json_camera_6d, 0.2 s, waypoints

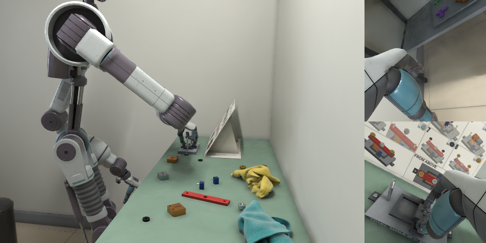R 38 126 1733, 6 96 29, 98 -1 -18, 18, tips 23 32 153, 23 84 155, 9 56 79. L -275 482 1859, -9 94 33, -98 -3 -20, 119, tips 22 14 152, 30 -130 154, 6 -130 154. Camera 1281, 0 -98 -20
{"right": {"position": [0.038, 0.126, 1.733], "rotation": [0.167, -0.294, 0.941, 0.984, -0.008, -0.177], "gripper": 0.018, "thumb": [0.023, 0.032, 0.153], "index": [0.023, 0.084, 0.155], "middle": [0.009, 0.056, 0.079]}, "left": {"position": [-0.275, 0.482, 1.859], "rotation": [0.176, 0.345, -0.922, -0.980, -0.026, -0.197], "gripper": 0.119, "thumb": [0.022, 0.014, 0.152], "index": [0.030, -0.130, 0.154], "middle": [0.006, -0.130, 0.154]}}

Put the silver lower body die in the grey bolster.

{"right": {"position": [0.038, 0.126, 1.733], "rotation": [0.166, -0.293, 0.942, 0.984, -0.008, -0.176], "gripper": 0.019, "thumb": [0.023, 0.031, 0.153], "index": [0.023, 0.085, 0.155], "middle": [0.009, 0.056, 0.079]}, "left": {"position": [-0.275, 0.482, 1.859], "rotation": [0.176, 0.345, -0.922, -0.980, -0.027, -0.197], "gripper": 0.119, "thumb": [0.022, 0.014, 0.152], "index": [0.030, -0.130, 0.154], "middle": [0.006, -0.130, 0.154]}}
